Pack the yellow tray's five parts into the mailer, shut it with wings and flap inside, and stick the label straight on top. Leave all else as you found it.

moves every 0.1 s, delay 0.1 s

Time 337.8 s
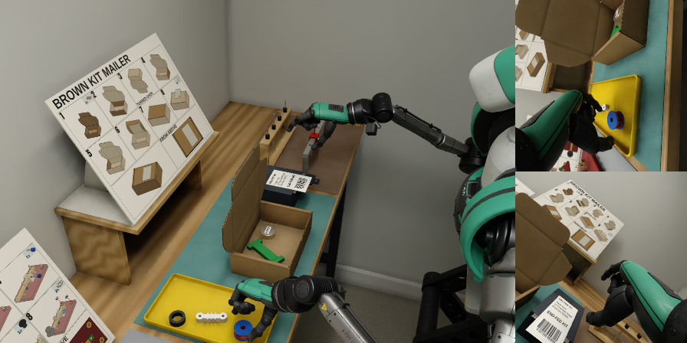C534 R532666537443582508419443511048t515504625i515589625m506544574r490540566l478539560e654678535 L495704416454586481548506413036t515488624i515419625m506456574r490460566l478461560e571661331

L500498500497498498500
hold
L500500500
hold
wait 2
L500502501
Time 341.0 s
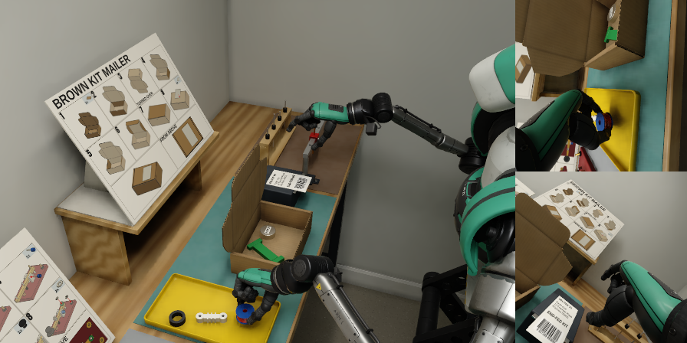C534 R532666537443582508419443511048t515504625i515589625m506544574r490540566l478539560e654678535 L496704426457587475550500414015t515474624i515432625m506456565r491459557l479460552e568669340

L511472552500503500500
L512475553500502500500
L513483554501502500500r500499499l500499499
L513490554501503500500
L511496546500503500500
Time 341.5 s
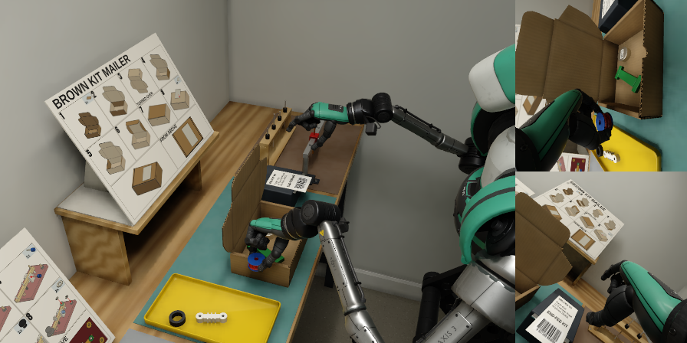C534 R532666537444582508419443511048t515504625i515589625m506544574r490540566l478539560e654678535 L502693450456587477547500412015t516474624i515432625m506455563r490458556l478459551e558677363

L508501534500502500500
L504503520
hold
hold
hold
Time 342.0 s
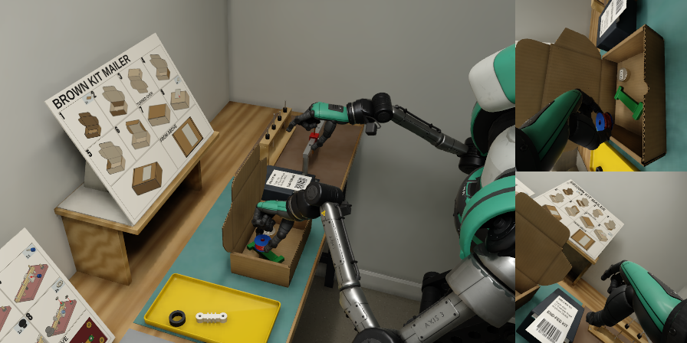C534 R532666537443582508419443511048t515504625i515589625m506544574r490540566l478539560e654678535 L505693465455587478544500410015t516474624i515432625m506455563r490458556l478458551e556679377

hold
hold
L500504502
L499510504
L497519506
L495526506500501500500
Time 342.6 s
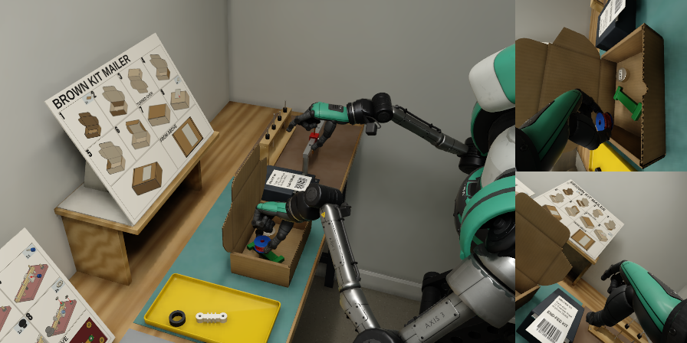C534 R532666537443582508419443511048t515504625i515589625m506544574r490540566l478539560e654678535 L505695466455587478544500410015t516474624i515432625m506455563r490458556l478458551e556679377

L494529504
L495527502t502467487i506533486r500499500
L497521500
L499516500t501475492i504526491
L500510499t501491498i500509498r500501500
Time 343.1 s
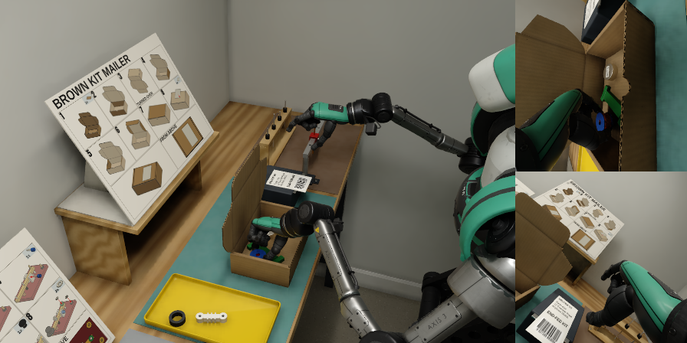C534 R532666537444582508419443511048t515504625i515589625m506544574r490540566l478539560e654678535 L503708468455587478544500410015t515474624i516432625m506455563r490457556l478458551e559681377

L501505500t501501500i499500500
L500502500t501501500i500499500
Lt501501500i500499500
Lt500501500i500498500
Lt500506500i500495500m500500502r500500501l500501501
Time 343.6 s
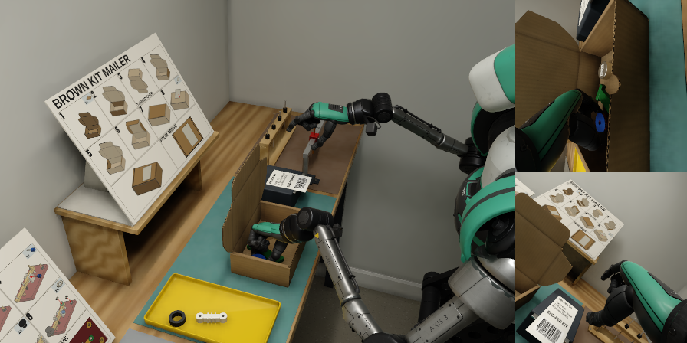C534 R532666537443582508419443511048t515504625i515589625m506544574r490540566l478539560e654678535 L503711468455587478544500410019t515476624i514429625m506455563r490458556l478458551e560682377

Lt500511500i501491500m500501506r500501502
Lt500508500i501494500m500500506r500501506l500502505
Lt500503500m500500506r500501505l500501504
L500498500m500500505l501502504
L501494500m500501504r500500502l501500504
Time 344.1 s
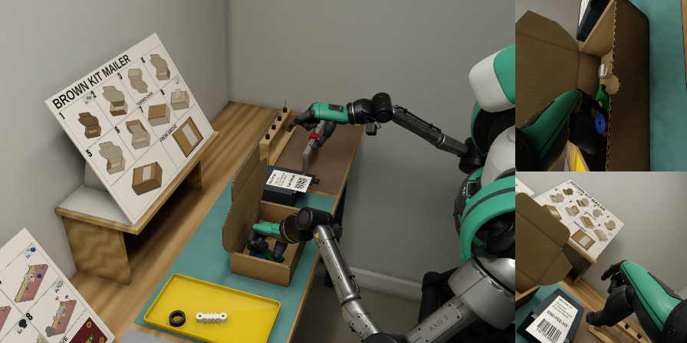C534 R532666537443582508419443511048t515504625i515589625m506544574r490540566l478539560e654678535 L503711468455587478544500410032t515486624i515421625m506456570r490459561l478461555e560682377

L502487501500501500500r500500502l501500504
L504476501500502499500m500500501r500500502l500500502
L506465499500503498500t500497500i500503500r500501503l500500501e489491498
L504461489501506497500t500495500i500505500
L500464477501509496500
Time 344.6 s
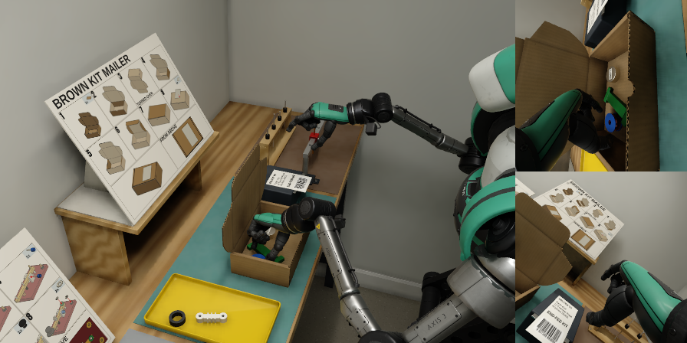C534 R532666537443582508419443511048t515504625i515589625m506544574r490540566l478539560e654678535 L504702468455587480541500409030t515484624i515422625m506457574r491460565l479461559e557680377

L492477462501511495500t500496500i500505500
L484490453501512494500t500496500i500504500
L478502448501511494500t499500500i500501500
L474507449501511494500t500491498i501509498m500500499r500499499l500500499
L471511452502511494500t500499500i500501500m500500501r500499500l501500500
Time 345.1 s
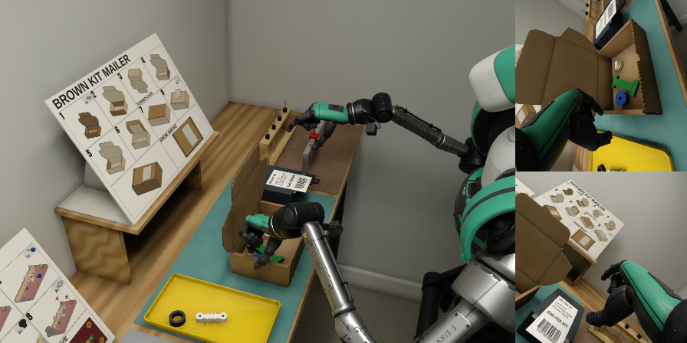C534 R532666537443582508419443511048t515504625i515589625m506544574r490540566l478539560e654678535 L499693450460591489524499403021t515479624i515429625m506456574r491460566l479461559e555672358

L467513455502511494500t500494499i500506499m499500500
L465516460502511495500t501486497i501513497m500500497r499500497l500499498
L464516467501510495500t500502501i499497501m500500501r499500500l500500501
L471515478501507497500m500500502l500500501
L481512488501505498500i499491502m500500502r500500502
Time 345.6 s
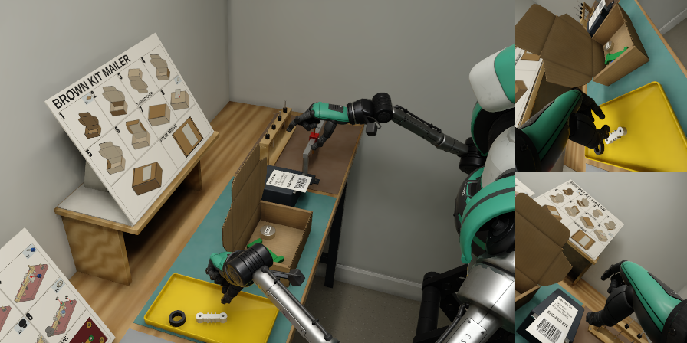C534 R532666537443582508419443511048t515504625i515589625m506544574r490540566l478539560e654678535 L482700429467595498504499400005t516467623i516439624m506457572r490460564l479460558e555665348

L491507494
Lt500501500
hold
hold
L500504500
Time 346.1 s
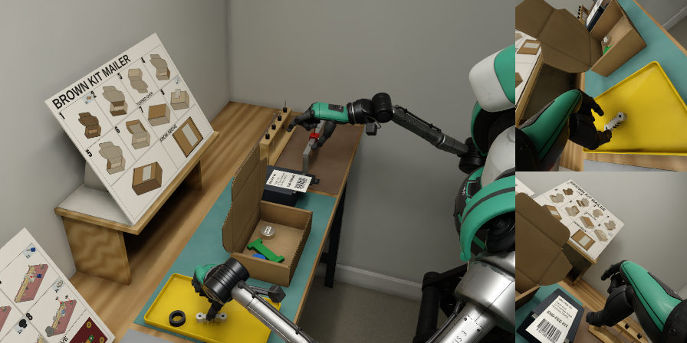C534 R532666537443582508419443511048t515504625i515589625m506544574r490540566l478539560e654678535 L477704425469595500500500400018t515476625i515430626m506457574r490460566l479461560e554665350

L500509500499500500500t500496500i500504500
L501514500t500494500i500506500
L501516500i500506500
L500514500500499500500t500495500i500506500
L500509500t500496500i501506500
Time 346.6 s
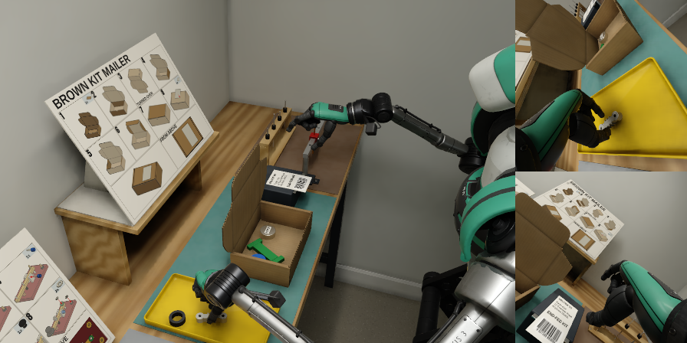C534 R532666537443582508419443511048t515504625i515589625m506544574r490540566l478539560e654678535 L477709425469595499500499400011t515471625i515435626m506457574r490460566l479461560e555666350

Lt500495500i501507500
L500501499t500495498i501507498
Lt502482493i503519492m500500497r500500498l500500498
Lt504470487i506530485r500500497
Lt504465484i506532483m500500497r500500497l501500497
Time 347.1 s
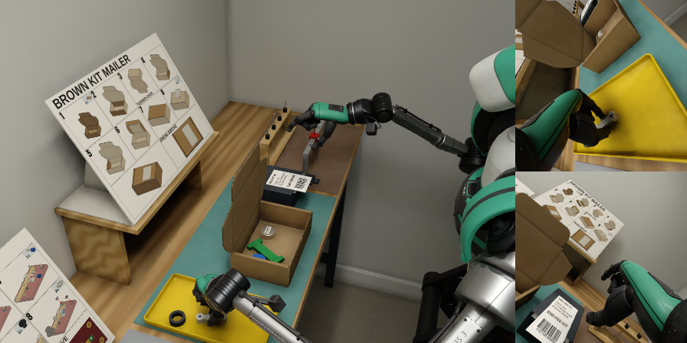C534 R532666537443582508419443511048t515504625i515589625m506544574r490540566l478539560e654678535 L477711425469595499501499400005t515469624i516441626m506457574r490460566l479461559e555667350

Lm500500497r500500497
L502498501m500500497r500500497l501499498
L504494503m500500497r500500497l500500498
L509488507500501500500t506467485m500500497r500500497l500500498
L516481512500503500500
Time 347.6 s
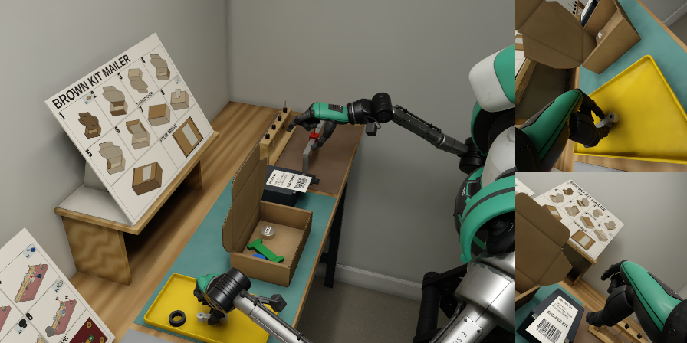C534 R532666537443582508419443511048t515504625i515589625m506544574r490540566l478539560e654678535 L478710426469595499501499400004t513467624i516441625m506456569r490460561l479460555e555667350

L523476519500504500500m500500497r500499497l500499498
L529474525500505500500
L532475529500506500500t507466484m500500497l500499498
L532477532500507500500
L530480537500507499500m500499498r500499499l500499499
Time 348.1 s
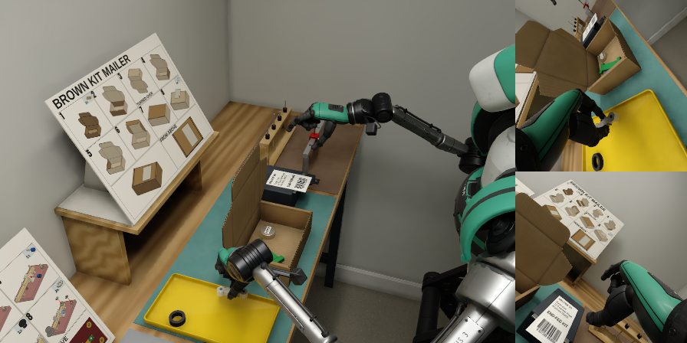C534 R532666537443582508419443511048t515504625i515589625m506544574r490540566l478539560e654678535 L490699436469595501494499400004t514467624i516441625m507456564r490459557l478459552e555666349

L527485541500507499500
L524491543500507499500
L521497544501507500500r499499499
L516501539501506500500
L511503528500504500500
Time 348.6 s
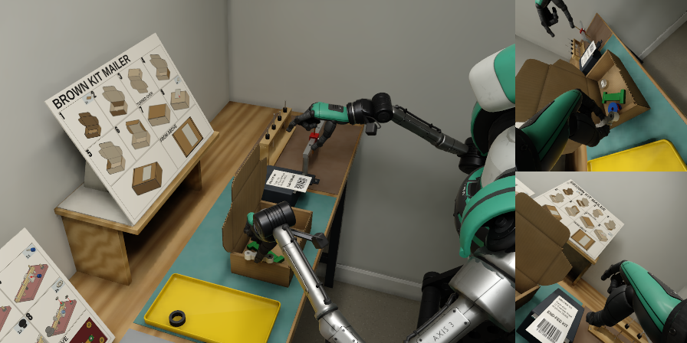C534 R532666537444582508419443511048t515504625i515589625m506544574r490540566l478539560e654678535 L504692456470595505481499402004t515467624i516441625m507455563r490458556l478458551e550668360

L505502516500502500500
hold
L501500501
hold
hold
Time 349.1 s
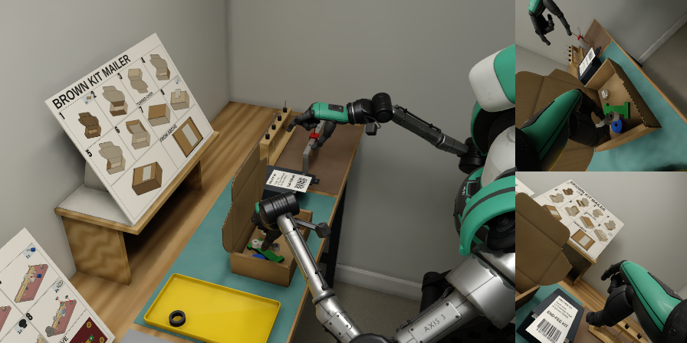C534 R532666537443582508419443511048t515504625i515589625m506544574r490540566l478539560e654678535 L507693464470595506478499403004t515467624i516441625m507455563r489458556l478458551e549670367

hold
L502503505500501500500
L506506510500502500500
L511511519500503500500
L514515525500504500500
L516518530501505500500
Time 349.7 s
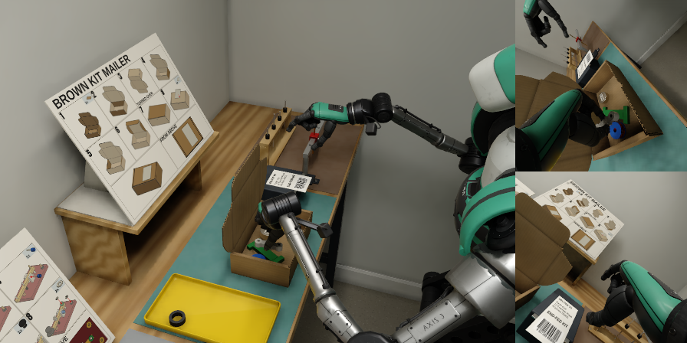C534 R532666537443582508419443511048t515504625i515589625m506544574r490540566l478539560e654678535 L509696468470595507475499403004t515467624i516441625m507455563r489458556l478458551e549671369

L516519530501506500500
L515520525500505500500
L512520519500503500500
L507519511
L503516505t504474490i504525489
